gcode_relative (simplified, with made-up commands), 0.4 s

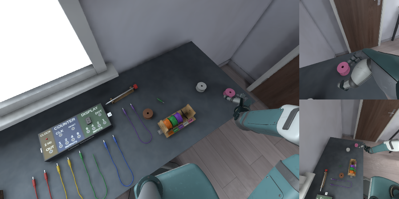R 500 427 72, 4 81 -59, 96 -20 -20, 68, tips 15 5 125, 21 88 126, 4 88 125. Base. Head 72 63. Camera -40 233 735, 14 43 -89, 95 -32 0

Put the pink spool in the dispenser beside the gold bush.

G91 G1 X28.4 Y1.5 Z-7.7 A1.5 B-9.9 C1.1 S68.4
